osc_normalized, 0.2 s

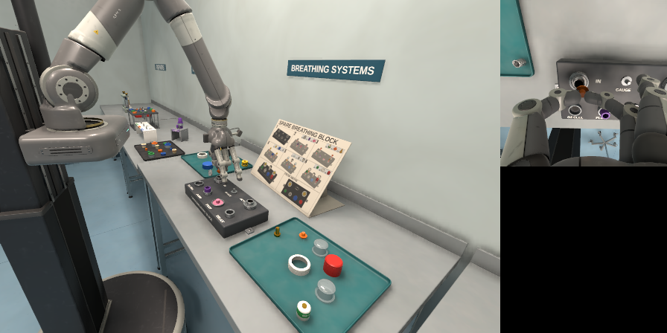R 486 71 106, 0 -1 -100, 31 -95 1, 4, tips 0 -17 158, 30 100 174, 0 11 160, -30 94 176. Base. Camera 355 -786 487, 26 88 -39, 96 -27 4

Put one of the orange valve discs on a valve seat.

[-0.013, 0.048, -0.045, 0.004, 0.001, 0.049, 1.00, 0.000, 0.000, 0.000, 0.000, -0.009, 0.004, 0.000, 0.000, 0.000, 0.000, 0.000, 0.000, 0.000, 0.000, 0.000]
